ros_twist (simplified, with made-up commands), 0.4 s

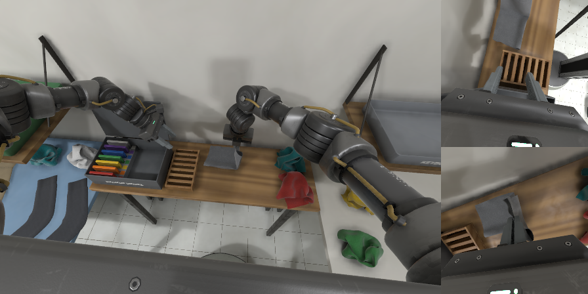R 610 -13 112, 17 0 -99, -10 -99 -2, 2. L 572 255 159, 0 -58 -82, -100 0 0, 50. Base. Head 6 54. Camera 122 8 774, 58 6 -81, 10 -99 0

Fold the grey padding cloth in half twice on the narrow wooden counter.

right_twist: {linear: {x: 0.000, y: 0.000, z: 0.000}, angular: {x: 0.00, y: 0.00, z: 0.00}}
right_gripper: {position: 0.000}
left_twist: {linear: {x: 0.000, y: 0.000, z: 0.003}, angular: {x: 0.00, y: 0.00, z: 0.00}}
left_gripper: {position: 0.050}
cmd_vel: {linear: {x: 0.000, y: 0.000}, angular: {z: 0.000}}
head: {pan: 0.00, tilt: 0.00}
